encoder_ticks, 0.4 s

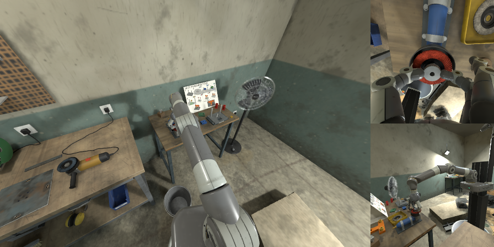R joints -13 70 -17 40 -8 86 43, 813 96 119, 0 0 -100, 41 -91 0, 33, tips 0 -29 158, 30 95 176, 0 27 160, -30 96 176. Torso joints 820. Base. Head -8 43. Camera 23 144 875, 73 -11 -68, -15 -99 0
1901,2844,1856,2500,1955,3022,2533,33,0,-29,158,30,95,176,0,27,160,-30,96,176,820,0,0,2048,1951,2532

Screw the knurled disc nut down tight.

1869,2852,1762,2506,2045,3030,3043,18,0,-22,155,30,95,176,0,14,155,-30,94,177,820,0,0,2048,1953,2532
